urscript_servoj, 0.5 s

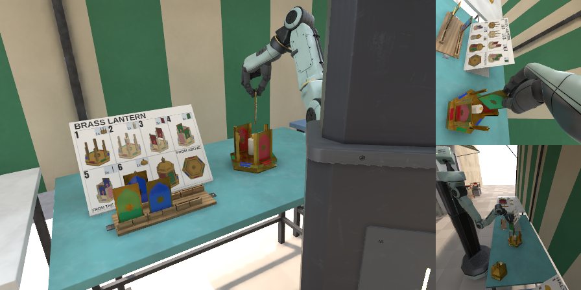R joints -21 22 119 36 -107 -64, 528 296 1087, 36 10 -93, -16 99 4, 0, tips 20 47 149, 31 66 150, 9 65 150, -13 51 68. Torso joints 709. Base. Camera -468 139 1240, 90 28 -33, 28 -96 -6
servoj([-0.3666, 0.3831, 2.0822, 0.6252, -1.8686, -1.1117])
rq_move(255)
set_thumb([0.020, 0.047, 0.149])
set_index([0.031, 0.066, 0.150])
set_middle([0.009, 0.065, 0.150])
set_ring([-0.013, 0.051, 0.068])
set_torso([0.709])
set_base([0.000, 0.000, 0.0000])

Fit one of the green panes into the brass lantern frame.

servoj([-0.2108, 0.4763, 1.8435, 0.7872, -1.8928, -1.4068])
set_thumb([0.021, 0.057, 0.145])
set_index([0.030, 0.062, 0.149])
set_middle([0.008, 0.059, 0.147])
set_base([0.000, 0.000, 0.0002])
